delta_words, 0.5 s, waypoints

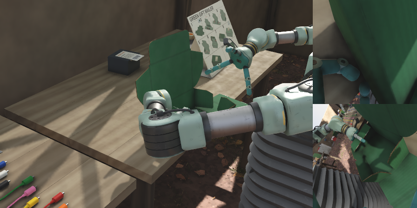R 287 600 1365, -64 37 -68, 16 92 35, 142, tips 0 -111 126, 98 56 127, -98 57 126. L 98 752 1141, 30 83 48, 44 -56 70, 82, tips 0 109 127, 16 -9 108, -16 -10 108. Base. Camera 1539, 2 48 88, 100 -5 0

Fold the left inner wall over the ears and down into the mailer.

R left 19 down 43 near 22t500500501i499500500m500500500 L right 0 tipaway 0 open 2t500505497i500500500m500500500 B500500500
